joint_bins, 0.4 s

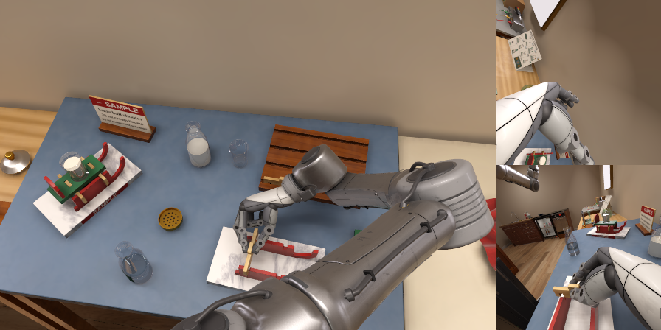R joints 49 67 -99 81 -21 59 106, 415 -286 93, -67 30 -68, 43 90 -2, 3, tips 17 40 135, 26 58 136, 6 60 135, -11 46 60. L joints 25 71 28 116 -101 76 -67, 551 348 654, 58 -80 -17, -72 -60 35, 104, tips 9 10 133, 25 -112 135, 6 -113 135, -11 -113 131. Torso joints 908. Camera 28 -282 996, 55 -2 -83, -11 -99 -5

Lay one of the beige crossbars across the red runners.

124 122 128 120 129 128 123 0 128 128 128 128 128 128 128 128 128 128 128 128 128 128 128 128 128 128 128 255 128 128 128 128 128 128 128 128 128 128 128 128 128
